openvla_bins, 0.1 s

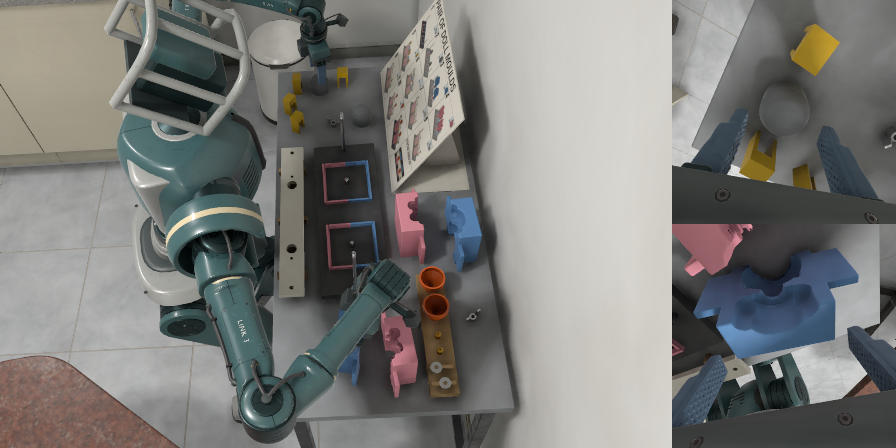R 24 197 1347, -32 47 82, -15 83 -53, 110. L -49 -414 1839, 5 54 84, 32 79 -53, 64. Base. Camera 1378, -5 -55 -84

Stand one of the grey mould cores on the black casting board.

128 128 128 128 128 128 255 128 133 136 128 128 128 148 128 128 128
